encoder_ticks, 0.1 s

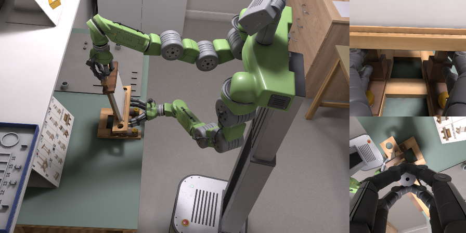R joints -20 67 34 16 109 161 145, 644 10 417, -2 0 -100, 96 -29 -2, 0, tips 20 -6 146, 18 3 145, -18 5 146, -18 -1 144. L joints -55 -1 32 42 74 75 -8, 550 -78 98, 96 18 -21, 19 -98 0, 124, tips 19 70 147, 18 -70 147, -18 -70 147, -18 70 147. Torso joints 783. Base. Camera 234 1166 1579, 4 -65 -76, -98 -18 10
1818,2805,2431,2231,3284,3882,3703,0,20,-6,146,18,3,145,-18,5,146,-18,-1,144,1424,2031,2414,2531,2890,2900,1962,124,19,70,147,18,-70,147,-18,-70,147,-18,70,147,783,0,0,2048

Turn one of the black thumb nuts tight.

1818,2808,2410,2258,3245,3925,3814,0,19,-5,144,18,3,144,-18,3,143,-18,-3,144,1425,2031,2414,2531,2891,2898,1961,122,19,70,147,18,-69,147,-18,-71,147,-18,71,147,782,0,0,2048
